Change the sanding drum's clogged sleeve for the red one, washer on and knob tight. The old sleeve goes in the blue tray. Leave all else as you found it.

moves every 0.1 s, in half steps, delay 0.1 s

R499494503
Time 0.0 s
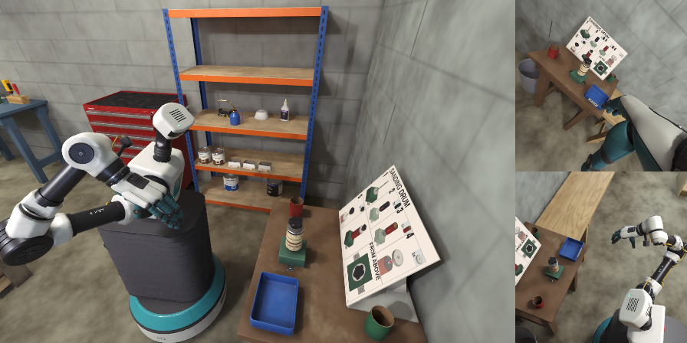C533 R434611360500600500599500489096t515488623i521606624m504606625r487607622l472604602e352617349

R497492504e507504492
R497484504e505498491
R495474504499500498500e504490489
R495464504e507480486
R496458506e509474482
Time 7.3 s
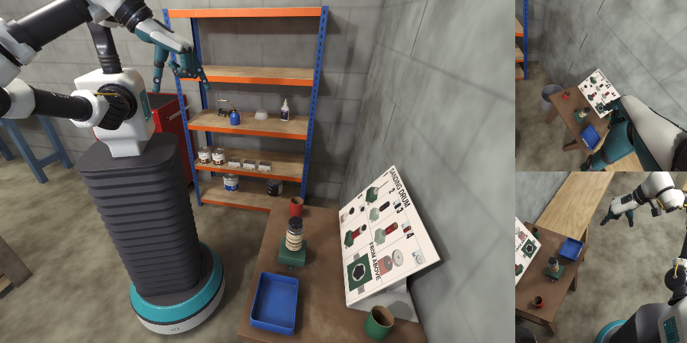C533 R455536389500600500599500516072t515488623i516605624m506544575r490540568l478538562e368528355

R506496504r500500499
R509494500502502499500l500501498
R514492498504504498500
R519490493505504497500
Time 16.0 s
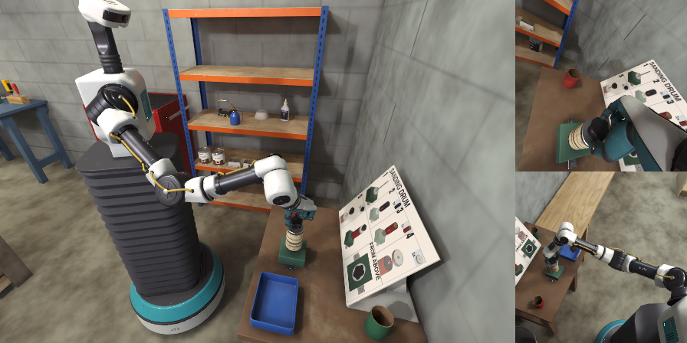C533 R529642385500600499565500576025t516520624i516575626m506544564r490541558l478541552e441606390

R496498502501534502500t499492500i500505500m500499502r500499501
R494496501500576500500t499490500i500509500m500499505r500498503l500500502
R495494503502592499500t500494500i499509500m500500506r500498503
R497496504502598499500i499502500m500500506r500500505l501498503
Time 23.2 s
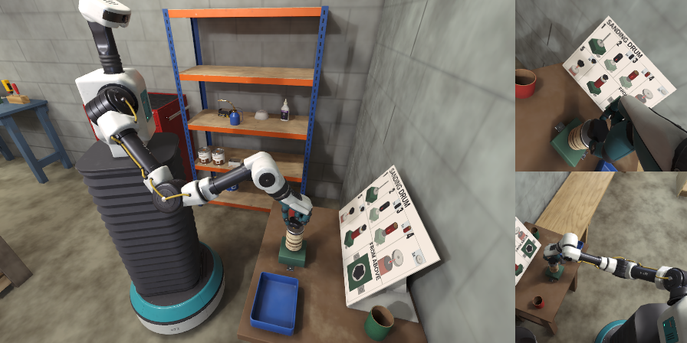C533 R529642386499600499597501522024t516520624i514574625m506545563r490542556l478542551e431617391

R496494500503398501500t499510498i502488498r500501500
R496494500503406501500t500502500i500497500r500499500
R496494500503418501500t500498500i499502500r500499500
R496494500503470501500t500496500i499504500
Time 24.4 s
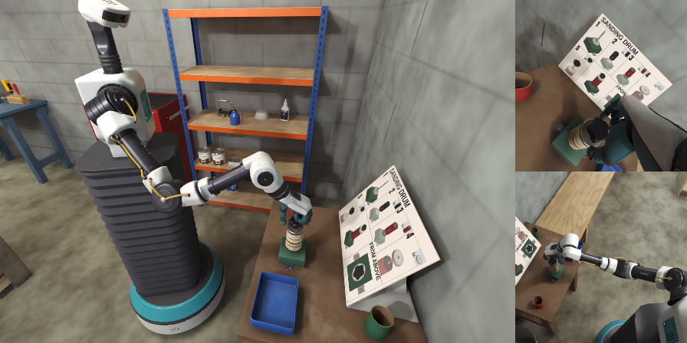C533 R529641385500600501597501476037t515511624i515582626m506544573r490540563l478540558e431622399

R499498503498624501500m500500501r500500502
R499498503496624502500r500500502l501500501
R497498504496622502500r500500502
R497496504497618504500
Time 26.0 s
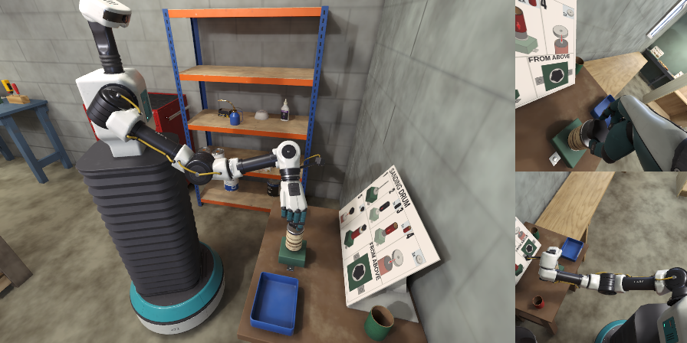C533 R529641385500600500527500404022t517521624i516573625m506544571r490540563l479540556e445616421

R496496502500378500500t500527492i504471491m500500497l500500498
R496496502500376500500t498523494i505475494m500500497r500500497l500500498
R496496502502374499500t497518495i504479495m500500497l500500498
R496496502502376499500t497515497i501482496m500500497r500501497l500501498
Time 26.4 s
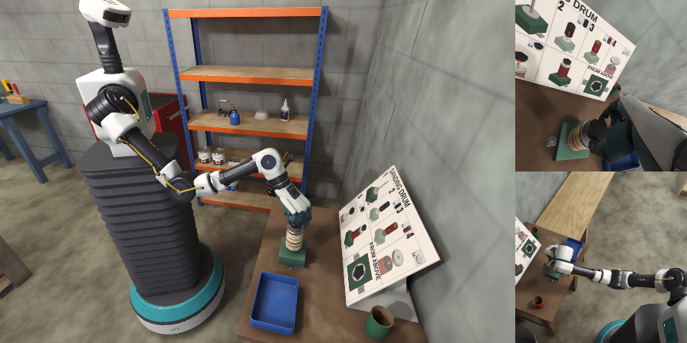C533 R529641386499600499589500455022t516521624i516574626m506544567r490540559l479540554e433623405

R496496502503380501500t498513497i501483496m500500497l500501498
R496496500503382501500t498512498i501484497
R496496500503388501500t498513498i502484497m500501498r500501498l500501499
R496496500502394499500t499512498i502485497r500501499
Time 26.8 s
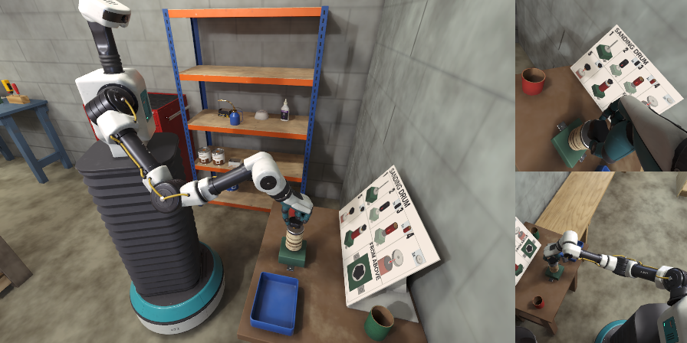C533 R529641386499600499595501532023t515521624i515574625m506544564r490541557l478541552e432616390

R497496499502400499500t500505499i501494499m500501500
R496498497503408501500t500499500i500501500m500499501r500499501l500499501
R497498499503432501500t500497500i500503500
R496496502501462502500t499495500i500504500
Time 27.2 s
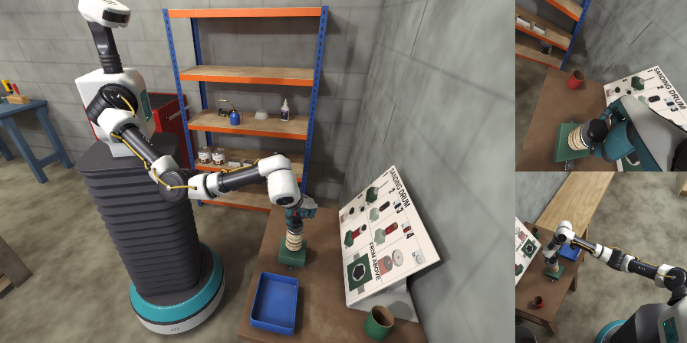C533 R529641385500600500560500580026t516519624i515576625m506544564r491541557l478541552e443603391

Rt499491500i500508500m500499504r500500503l501499502
Rt499493500i500505500m500500506r500500504l501499504
Rt499496500m500500506r500499504l500499503
Rm500501506r500500505
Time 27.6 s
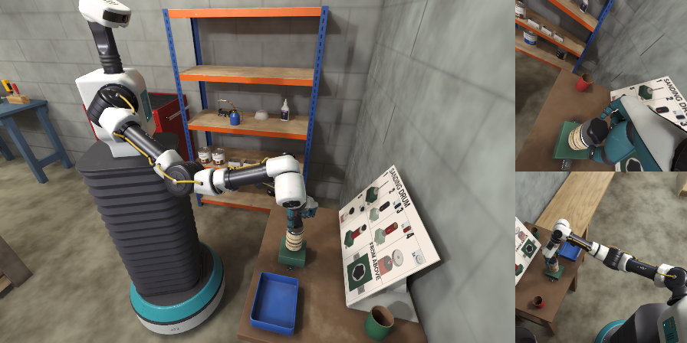C533 R529641385499600500555501584036t515511624i515582625m506543569r491540561l479539555e445602392

Rl500500502
R498496501500518500500m500500503r499501503
R498496501500548500500
R494498501500574500500r500500501l500500502
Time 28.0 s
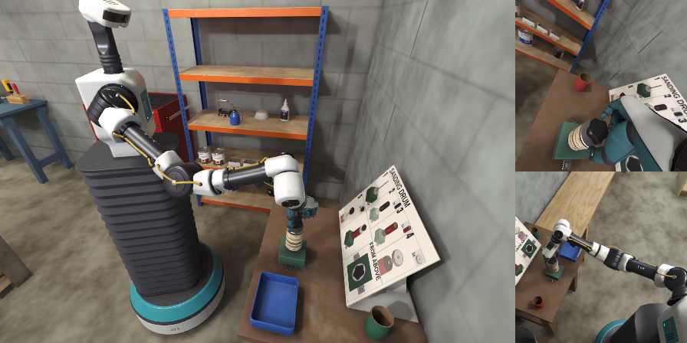C533 R529641385499600500565501576036t515511624i515582625m506543574r490541565l478539557e442605391

R495496503499588498500
R495496504499596498500
R498496505500604500500l501500501
R500498504500612500500
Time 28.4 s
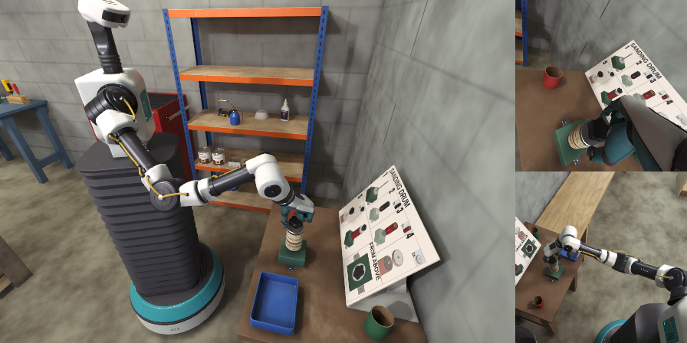C533 R528641385499600500595501531036t515511624i515582625m506543574r490540566l478539559e432614389

R502496504500620500500
R499498503499624498500
R497496504498626501500
R496498502498624501500
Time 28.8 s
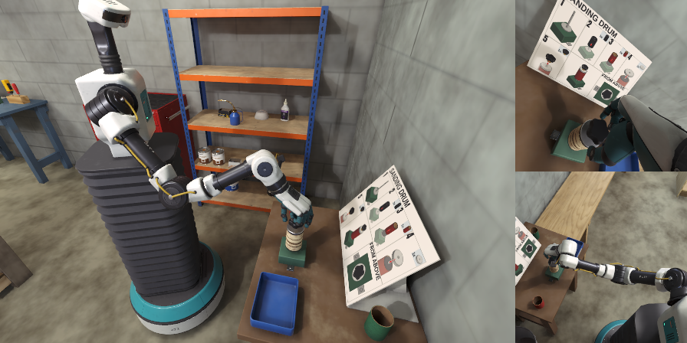C533 R529641385500600501583501444036t515511624i515582625m506543574r490540566l479539559e434623407

R499496503498622501500
R499498503497618504500
R497496504497614504500t500506500i500494500
R497494504499596503500t500504500i500496500
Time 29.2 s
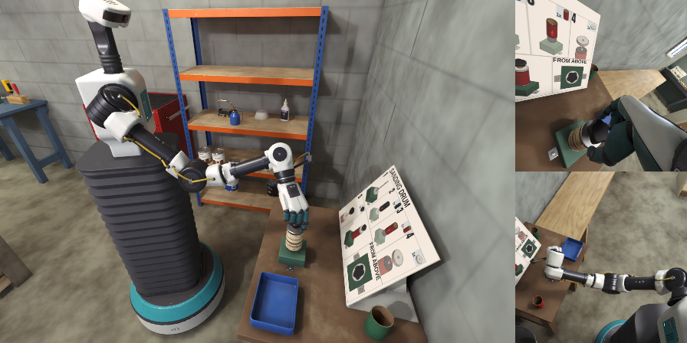C533 R529641385500600501526501403036t515511624i515582625m506543574r490540566l479539559e443617419

R495494504498576501500t501516498i501484498m500500498r500500498l500500499
R496494502498564501500t500504500i500495500m500500501r500500501l500500501
R496496502498548501500t500503500i500499500m500500501r500500501l500500501
R495494503501522502500t501510498i501489498m500501500r499500500l500500499
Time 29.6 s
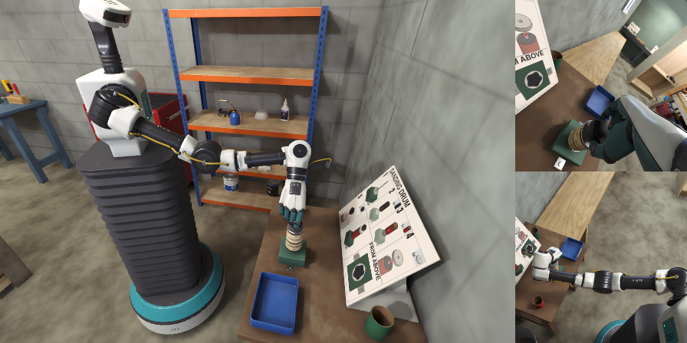C533 R529641385500600500475500403025t515519624i515574625m506543574r490540566l479539559e455602425

R495496504501488502500t503526493i503474492m500500497r500500497l500500497
R495496503500456500500t504537487i505462485
R495494503500436500500t503533489i505465487m500500497r500500497l501500497
R496494502500424500500t501532490m500500497r500500497
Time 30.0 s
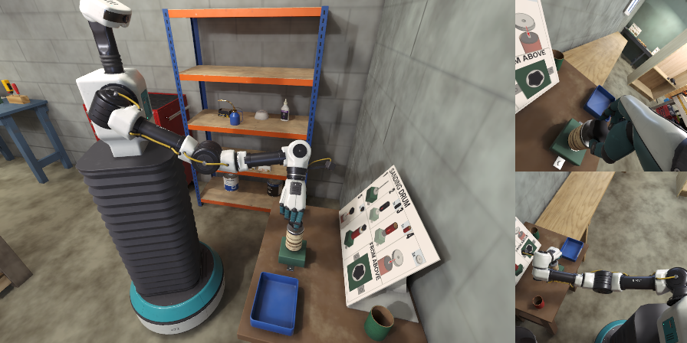C533 R529641386500600500493500400021t518522624i514573625m506543571r490540563l479539557e452607424

R496496502500408500500t499529491i506469490m500500497l501501498
R496496502502390499500t497526493i505472492m500500497r500500497l500500498
R496496502502378499500t497522494i504476494m500500497l500500498
R496496502500376500500t497519496i502479495m500500497r500500497l500500498
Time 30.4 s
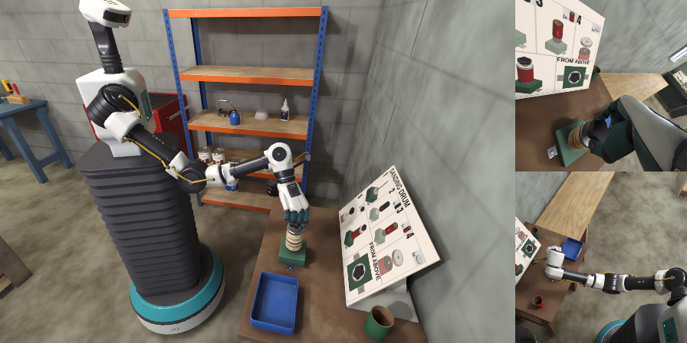C533 R529641386499600501558501419022t517521624i515573625m506544567r490540560l479540554e439620415

R496496500500376500500t497516496i502481495m500500497l500501498
R496496500500374500500t497514497i502482496m500500497r500501498l500501498
R496496500502378499500i502483497m500501498
R496496500502380499500t498516497i503481496l500501499
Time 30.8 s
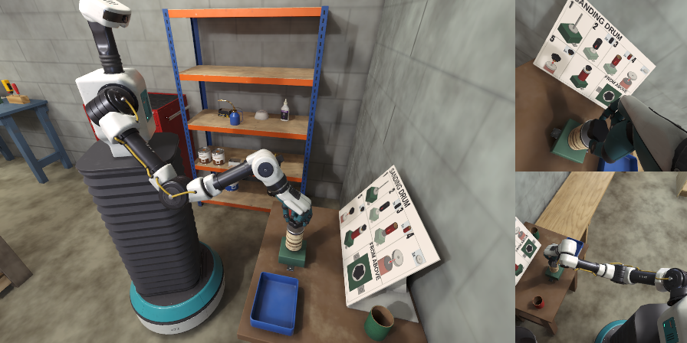C533 R529641386499600499599501488023t516521624i515574625m506544564r491541557l479541552e431621397

R496496500502386499500t498517496i503480495m500501499r499501499
R497496499502390499500i502479495l500501499
R497496499503398501500t499508498i500489498
R497496499503406501500t501500500i500501500r501499501l500499500
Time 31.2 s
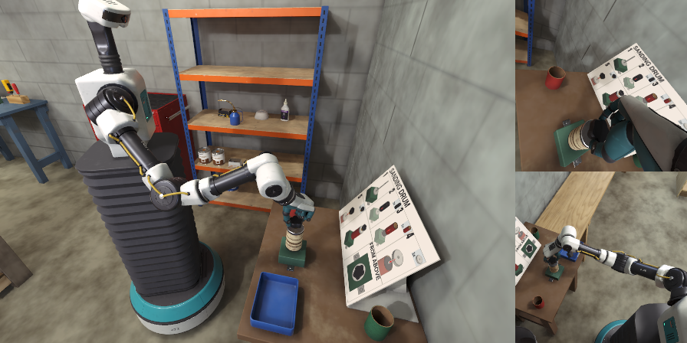C533 R529641386499600499582501558023t516521624i515574625m506545563r490541557l478542551e436611389

R497496499503430501500t500498500i500503500m500500501
R497496499502490499500t499496500i500504500
R496496502500546500500t498491500i500507500m500499503r500500502l500500501
R494496501500582500500t498491500i500505500m500499506r499499502l501499503
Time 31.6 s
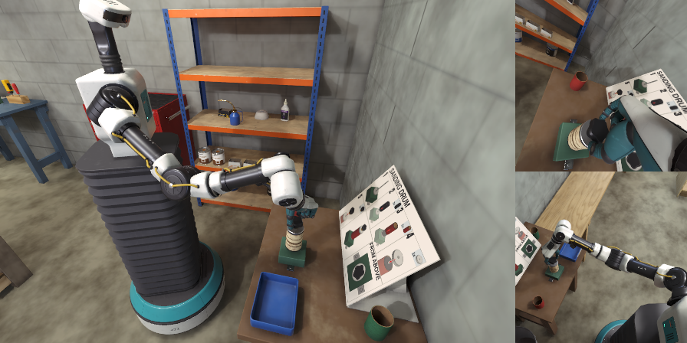C533 R529641385499600499572501569030t516516624i515579625m506545564r491540558l478540551e439608389

R495494504500594500500t499495500m500500506r499500504
R497496504500600500500m500500506r500500504l501499506
R500498504499610498500m500500505r500499503
R501498502499618498500r500500502
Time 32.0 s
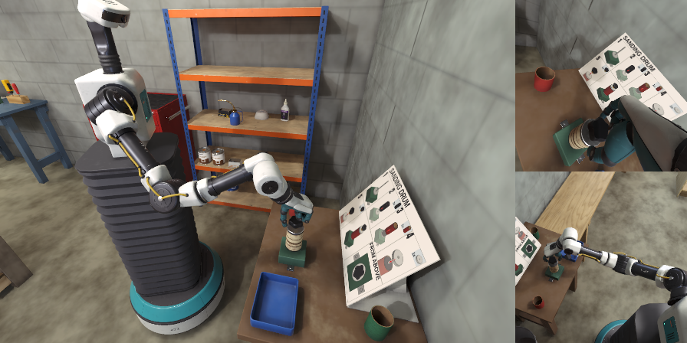C533 R528641385499600500600501509036t515511624i515582625m506544572r490540563l479539557e430619392

R500496504500622500500m500500502r500500502l500500502
R499496503498624501500m500500501r500500502
R499496503498624501500r500500502
R499498503496626502500
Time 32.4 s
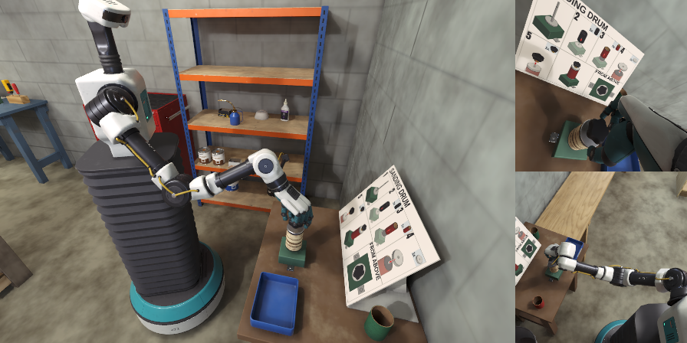C533 R529641385500600501574501432036t515511624i515582625m506544574r490539565l479539559e436622410

R499496503496620502500r500501501
R497496504499616503500t500502500i500498500
R497494504499602503500t500508500i500492500
R497494504499582503500t501512499i501488499m500500499r500500499l500500499
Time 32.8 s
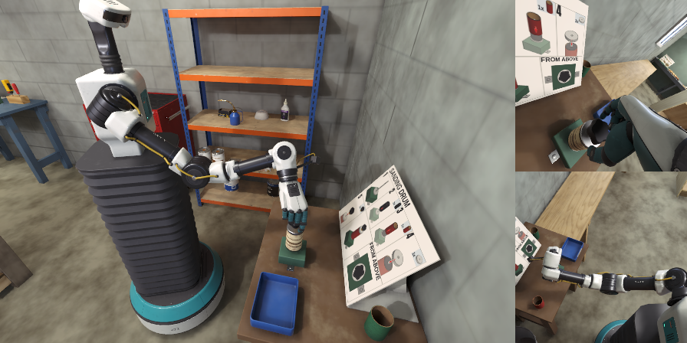C533 R529641385500600501506501400033t515513624i515579625m506544574r490540566l479539559e449611423

R497496504498568501500t500504500i500495500m500500501r499500500l500500501
R496496502498556501500t500503500i500501500
R495494503t501511498i501488498m500500499l501500500
R495494503500498500500t503527493i503472492m500500497r500500497l500500497
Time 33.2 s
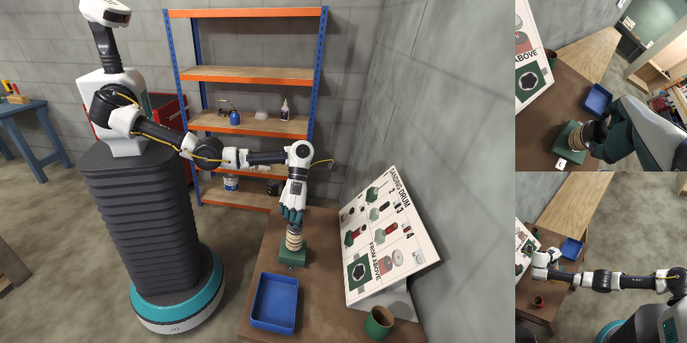C533 R529641385500600500469500405025t515520624i516575625m506544574r490540566l479539560e457597426

R495494503500464500500t504538486i505460484l501500497
R495494503500440500500t503535488i504463486m500500497
R495494503500428500500t501534489i504465487m500500497r500500497l501501498
R496494502500414500500t501530491i503468489m500500497l501500498
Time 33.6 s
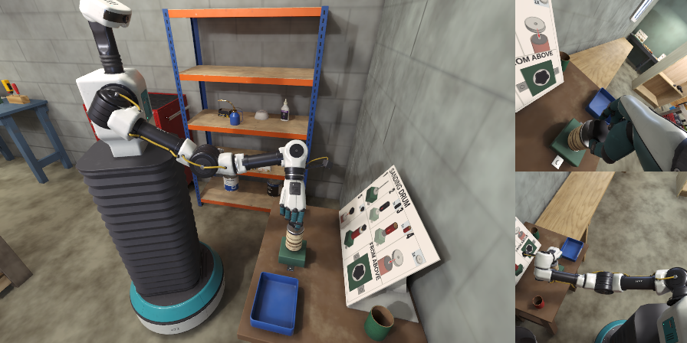C533 R529641385499600500502500400022t516521624i520573625m506544570r490540562l479539557e450610423

R498496501502396499500t501527492i499472491m500500497r500500497l500500498
R498496501502380499500t504524493i497475492m500500497r500501497l500500498
R496496502500376500500t503521495i500477494m500500497l500500498
R495496503500376500500t501518496i501481495m500500497r500501497l500501498
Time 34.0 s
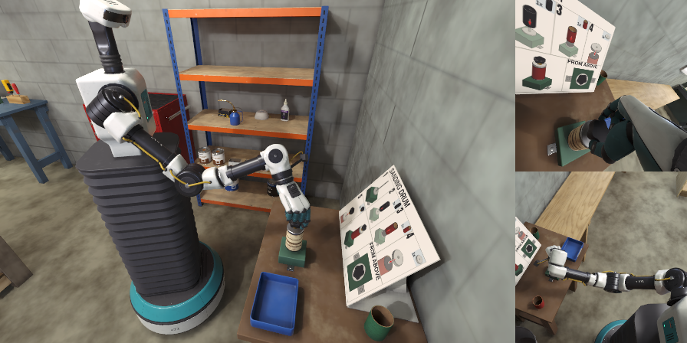C533 R529641385499600500569501428022t518521624i516573625m506544566r490541559l479540554e437622412

R496496502502374499500t499515497i501483496m500500497l500501498
R496496502502376499500t498513498i501484497r500501498
R496496502502380499500t497513497m500501498l500501499
R496496502502386499500t497515497i502481496r500501499l500501499
